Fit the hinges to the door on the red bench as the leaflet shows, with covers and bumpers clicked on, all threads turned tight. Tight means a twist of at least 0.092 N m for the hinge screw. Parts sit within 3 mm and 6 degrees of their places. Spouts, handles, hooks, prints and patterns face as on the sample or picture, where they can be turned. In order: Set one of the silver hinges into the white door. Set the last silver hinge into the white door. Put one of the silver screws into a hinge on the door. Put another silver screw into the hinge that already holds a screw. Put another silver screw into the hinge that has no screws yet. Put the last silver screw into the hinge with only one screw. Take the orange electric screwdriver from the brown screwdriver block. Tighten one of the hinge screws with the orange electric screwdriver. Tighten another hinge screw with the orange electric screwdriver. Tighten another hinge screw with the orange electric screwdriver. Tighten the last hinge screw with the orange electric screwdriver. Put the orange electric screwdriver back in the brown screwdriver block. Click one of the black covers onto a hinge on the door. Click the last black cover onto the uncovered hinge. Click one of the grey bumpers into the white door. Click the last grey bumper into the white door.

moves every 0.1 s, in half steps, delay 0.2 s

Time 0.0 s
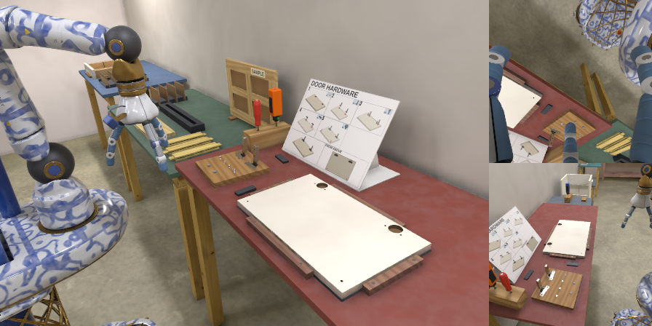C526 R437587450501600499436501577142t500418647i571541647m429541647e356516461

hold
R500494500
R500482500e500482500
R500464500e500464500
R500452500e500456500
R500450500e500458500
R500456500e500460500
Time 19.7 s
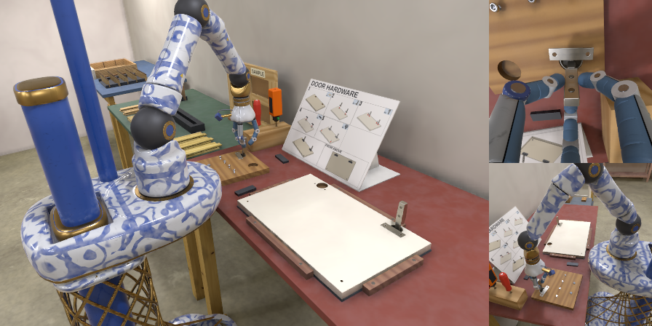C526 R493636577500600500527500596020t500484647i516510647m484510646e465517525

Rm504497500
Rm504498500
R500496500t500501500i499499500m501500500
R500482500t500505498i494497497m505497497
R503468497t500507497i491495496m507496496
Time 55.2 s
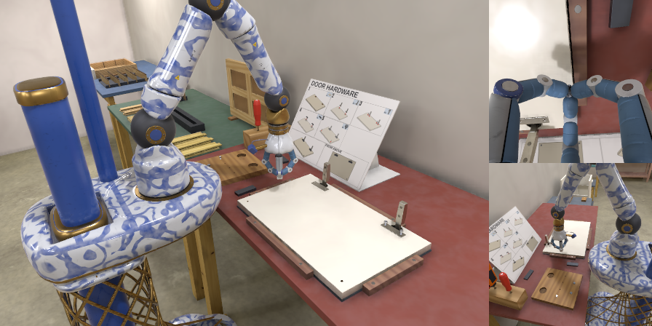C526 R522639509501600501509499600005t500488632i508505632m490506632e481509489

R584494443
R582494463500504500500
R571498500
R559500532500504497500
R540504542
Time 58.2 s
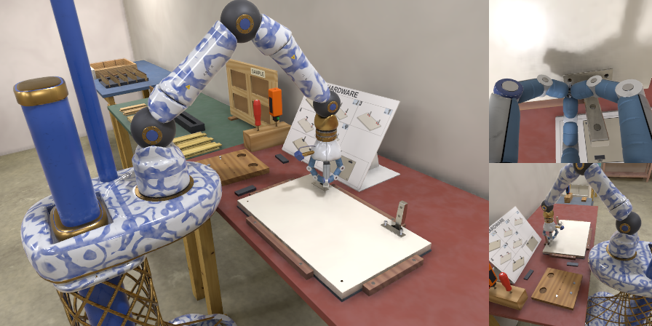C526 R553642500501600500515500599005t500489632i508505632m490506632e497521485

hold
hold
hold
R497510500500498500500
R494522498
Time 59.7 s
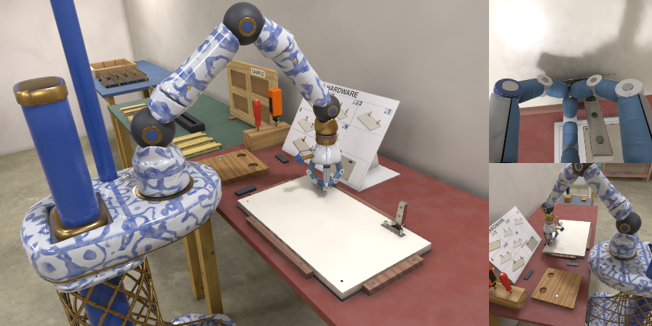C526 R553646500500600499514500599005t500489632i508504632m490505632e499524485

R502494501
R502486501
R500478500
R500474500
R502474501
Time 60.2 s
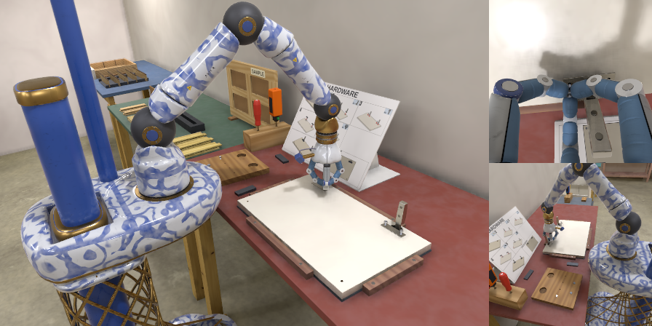C526 R553644500500600499514501599005t500488632i508504632m490505632e498522485

R504476501i498500499
R504486501
R502496501
hold
hold
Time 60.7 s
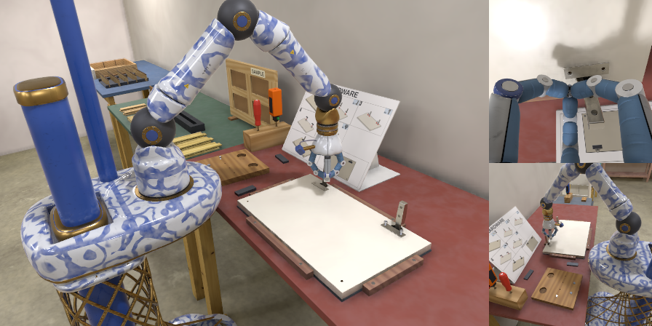C526 R554638500501600499514501599005t500489632i508505632m490505632e496520484

R497512497
R495522496501500498500
R497526497
R498522499
R498518499
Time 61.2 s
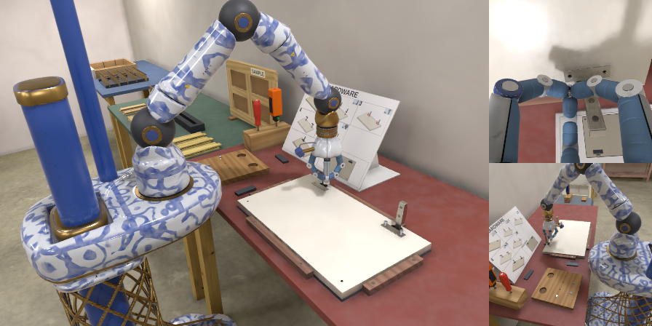C526 R553642500501600500514500599005t500489632i508505632m490505632e498522484

R498512499
R498506499
R497504500m503499498
R499504502
R500504500
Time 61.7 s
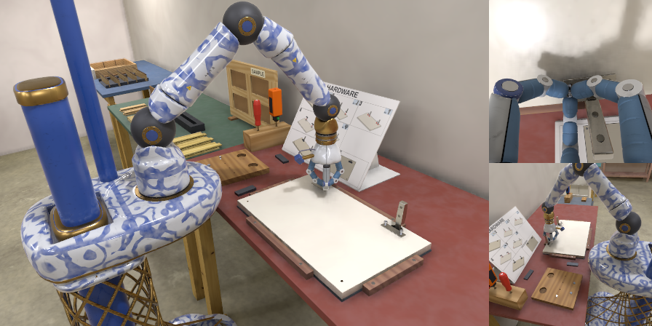C526 R553645499501600500514500599005t500489632i508505632m490505632e499523485

hold
R500502500
hold
R500500500
Rm502499499
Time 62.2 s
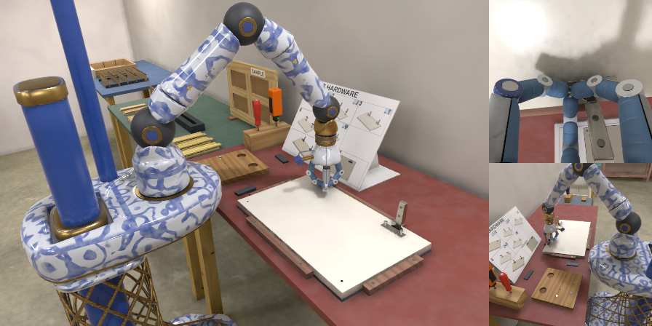C526 R553646499501600500514500599005t500489632i508505632m490506632e499524485

R500502500t500501500i499500500m501500500
Rt500499500i501500500m499500500
R500498500t500498500i501501500m499501500
R500492500t500498500i502501500m498501500
R500480500t500497500m497501500
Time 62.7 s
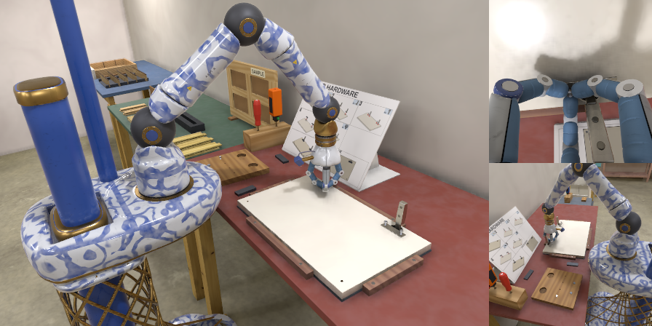C526 R553647500501600500514500599006t500488633i509505633m490506632e499524485

R498468496t500494500i506503500m495503500
R486462483t500490500i510506500m491505500
R471460470502498501500
R452474464
R438490471500498500500
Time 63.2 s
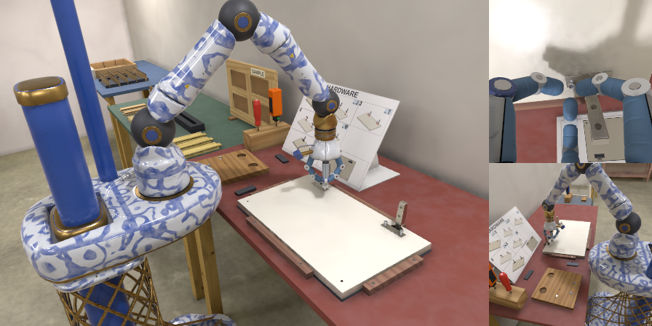C526 R551639497501600500514500599024t500479633i517510633m483510632e494518482

R425500504500496500500
R418502540
R418502564499496502500
R424502577
R427502579499498502500
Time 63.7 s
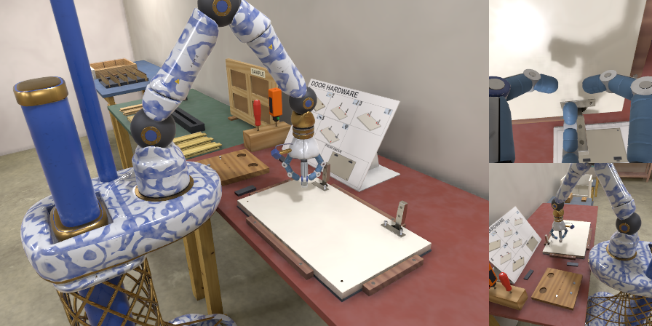C526 R532637499502600501511499599031t500476633i520512633m480512632e483510484

R427502582500496503500
R428502583
R430502582502498501500
R428502583500496500500
R428502583
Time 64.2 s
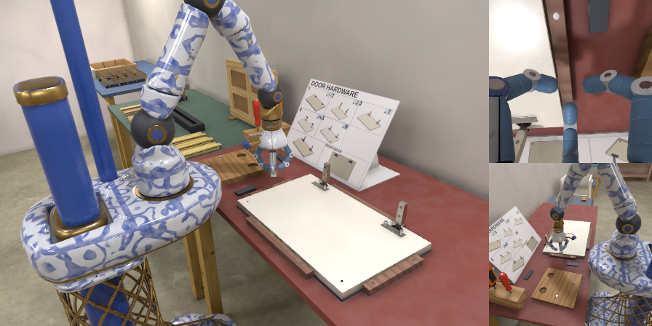C526 R514638519501600500509500600031t500476633i520512633m480512632e476507493

R428502583502498501500
R428502583502496501500e468504546
R428504583502496501500e467508548
R428504583502496501500
R431502583
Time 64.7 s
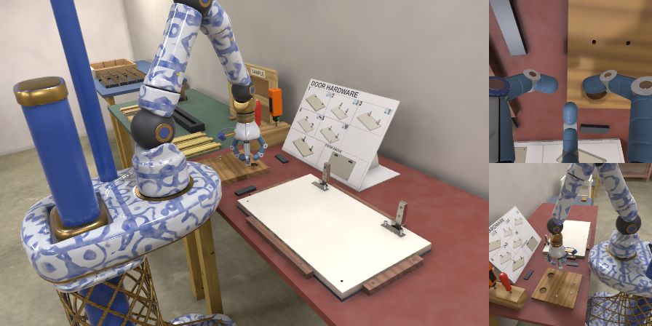C526 R492639544501600500505500600031t500476633i520512633m480512632e466508509

R431504580502498501500
R436510574502496501500
R445512564
R461516546500496500500
R475518529
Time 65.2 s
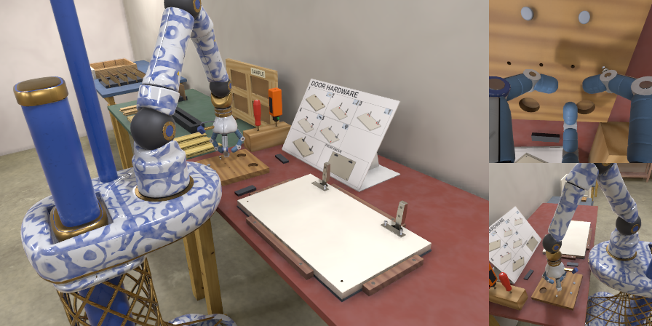C526 R475640564501600501503499600031t500476633i520512633m480512632e460512519

R488512514503498500500
R496502505
hold
hold
R501506498499500502500t500504500i497498500m502499500
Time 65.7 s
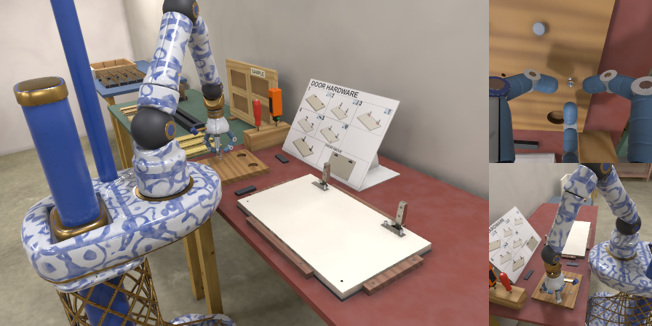C526 R469644572501600501501499600031t500476633i520512633m480512632e457515525

R501514498t500506500i496497500m504498500
R502518501i496497500m504498500
R500518500t500504500i495497500m504498500
R500514500t500503500i495497500m504498500
R500510500t500503500i495497500m504498500
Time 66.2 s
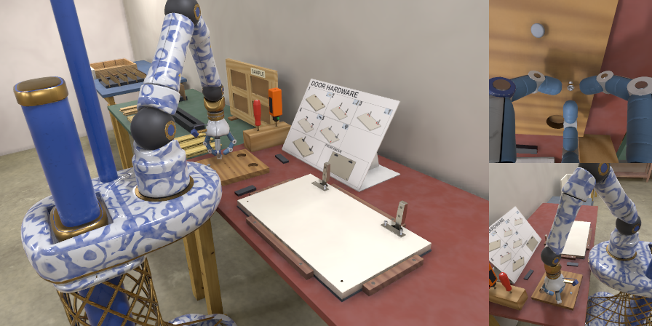C526 R469647572500600501501499600022t500481633i517509633m483510632e458517527

Rt500504500i495497500m504498500
Rt500504500i495497500m504497500
Rt500504500i495497500m504497500
Rt500504500i495497499m504497500
Rt500500499i499500499m505498500
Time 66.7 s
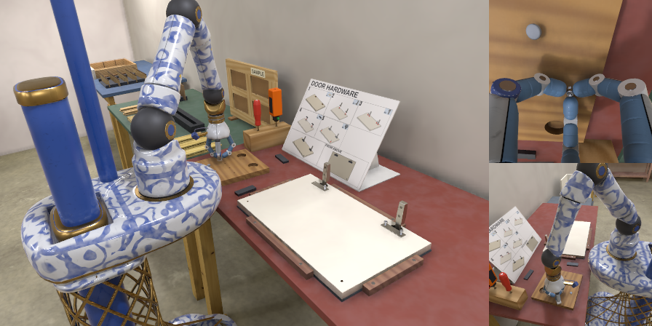C526 R469648572500600501501499600010t500486633i510506633m488507633e459518528

Rt500501498i497498497m503499498
R501496498t500502498m502499497
R501490498
R500484500
R503484497
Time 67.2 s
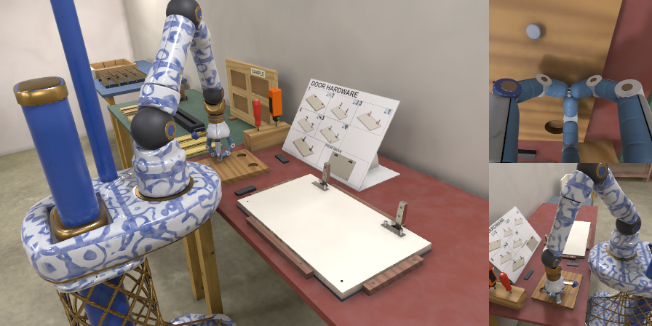C526 R469648572500600501501499600005t500488632i508504633m491505633e459517527

R521484484500498500500
R540486469
R560488451499496502500
R572490443
R582490438498496499500
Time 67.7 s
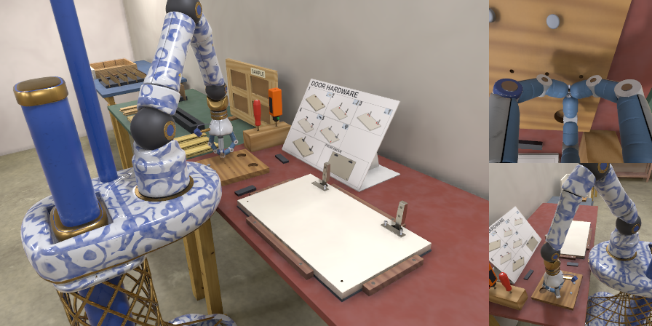C526 R473644568500600501500499600005t500488632i508504633m491505632e460514523

R583492437
R583492437500496500500
R583494434500496500500
R583494434498496499500
R583492437498496499500
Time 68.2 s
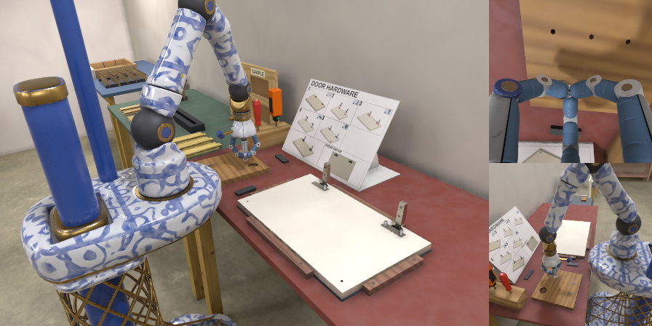C526 R495642552500600500496499600005t500488632i508504633m490506632e471512512

R583492437
R583494437500498500500
R583494437500496500500
R583492437
R583492437498496499500
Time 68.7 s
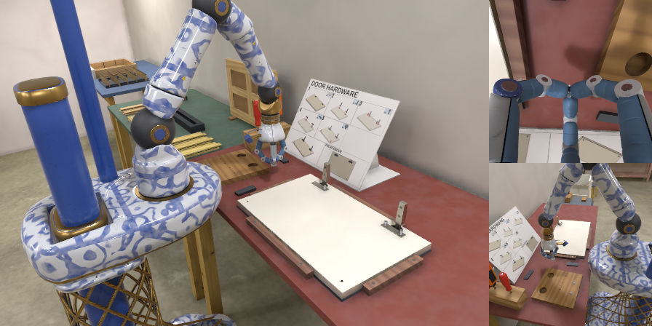C526 R518640534500600500493500600005t500488632i508504633m490506632e481513500

R583494437498496499500
R575496443500496497500
R564498450501496498500
R547500464500496500500
R534502476
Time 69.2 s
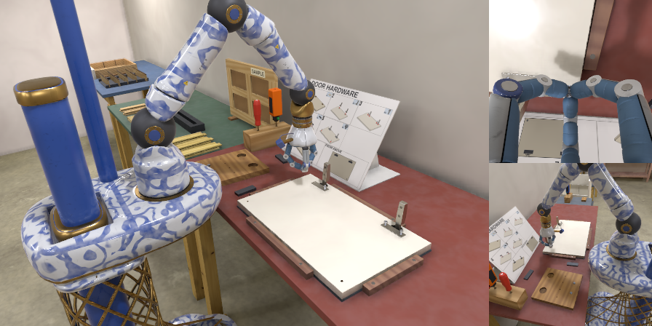C526 R540638516500600500489500599005t500488632i508504633m490506632e491516490

R518502489498498499500
hold
R500500500500500497500
hold
hold
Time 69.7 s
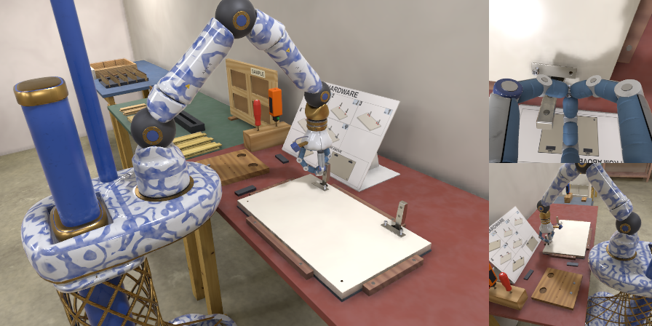C526 R548639510500600500487500599005t500488632i508504633m490506632e495519487

R494510498m501498499
R490520497
R494524498
R498522499
R500518500
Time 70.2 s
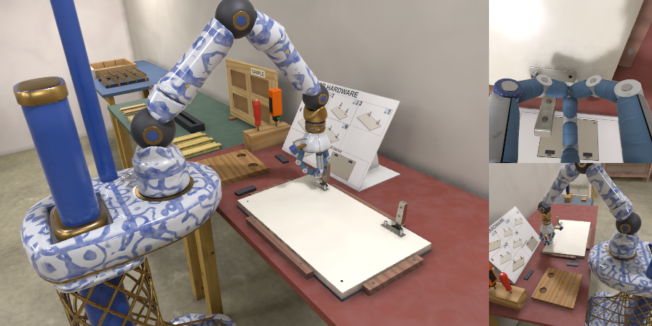C526 R547641510501600500487501599005t500488632i508504632m490505632e495520487

R500514500502500501500
R500510500
R500508500
hold
hold
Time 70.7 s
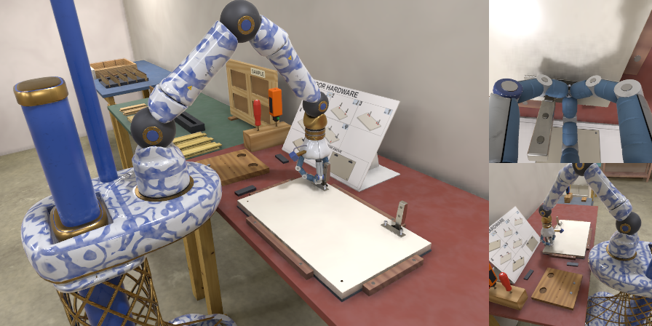C526 R547646510500600500487500599005t500488632i508504632m490505632e498522487

hold
R500502500t500501499i499499499m501499499
R500504500t500501500i499500500m501500500
R500500500t500499500i501500500m499500500
R500494500t500498500i501501500m498501500
